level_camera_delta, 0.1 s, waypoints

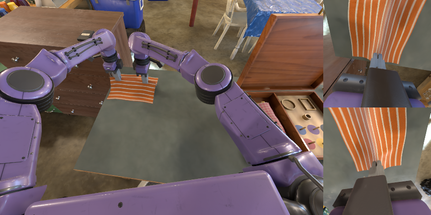R -86 517 500, 0 100 0, 14 0 99, 2. L -233 518 521, 0 100 0, -13 0 -99, 2. Base. Camera 582, 0 84 54, 100 0 0

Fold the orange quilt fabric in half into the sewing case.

R500440490500501499501 L500440490500501501501 B501500500
